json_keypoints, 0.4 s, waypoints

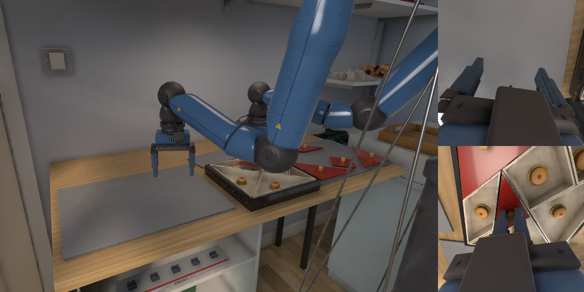R 431 171 78, 0 -1 -100, -81 -59 0, 14. L 358 461 87, 0 0 -100, -15 -99 0, 94. Base. Camera -404 554 438, 90 -27 -33, -28 -96 3
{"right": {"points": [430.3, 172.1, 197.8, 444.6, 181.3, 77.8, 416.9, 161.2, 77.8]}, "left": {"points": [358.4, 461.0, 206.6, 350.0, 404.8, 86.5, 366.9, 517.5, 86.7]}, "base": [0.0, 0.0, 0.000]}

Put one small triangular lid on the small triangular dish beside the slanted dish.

{"right": {"points": [429.8, 171.5, 191.6, 441.0, 178.4, 71.6, 419.8, 163.0, 71.6]}, "left": {"points": [358.1, 460.1, 206.3, 350.5, 404.0, 86.1, 365.9, 516.9, 86.5]}, "base": [0.0, 0.2, 0.000]}
